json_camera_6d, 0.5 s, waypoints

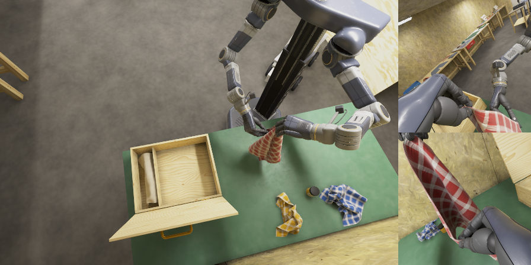R 335 -6 1080, 87 41 28, -29 88 -37, 0, tips 11 42 125, 18 50 125, 3 49 126, -13 47 122, -28 49 109. L 330 -21 863, -23 16 96, 86 49 12, 0, tips 14 -40 125, 21 -50 126, 4 -47 125, -12 -47 121, -28 -49 110. Base. Camera 2060, 0 -39 -92
{"right": {"position": [0.335, -0.006, 1.080], "rotation": [0.399, -0.234, -0.887, -0.295, 0.883, -0.366], "gripper": 0.000, "thumb": [0.011, 0.042, 0.125], "index": [0.018, 0.050, 0.125], "middle": [0.003, 0.049, 0.126], "ring": [-0.013, 0.047, 0.122], "little": [-0.028, 0.049, 0.109]}, "left": {"position": [0.330, -0.021, 0.863], "rotation": [0.454, -0.855, 0.252, 0.861, 0.494, 0.123], "gripper": 0.000, "thumb": [0.014, -0.040, 0.125], "index": [0.021, -0.050, 0.126], "middle": [0.004, -0.047, 0.125], "ring": [-0.012, -0.047, 0.121], "little": [-0.028, -0.049, 0.110]}, "base": [0.000, 0.000, 0.000]}

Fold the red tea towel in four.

{"right": {"position": [0.309, -0.021, 1.071], "rotation": [0.477, -0.168, -0.862, -0.359, 0.859, -0.366], "gripper": 0.000, "thumb": [0.018, 0.070, 0.114], "index": [0.020, 0.036, 0.120], "middle": [0.004, 0.042, 0.122], "ring": [-0.013, 0.047, 0.122], "little": [-0.028, 0.049, 0.109]}, "left": {"position": [0.313, -0.009, 0.862], "rotation": [0.362, -0.893, 0.267, 0.902, 0.408, 0.142], "gripper": 0.000, "thumb": [0.018, -0.063, 0.114], "index": [0.020, -0.037, 0.120], "middle": [0.005, -0.041, 0.122], "ring": [-0.012, -0.047, 0.121], "little": [-0.028, -0.049, 0.110]}, "base": [0.000, 0.000, 0.000]}
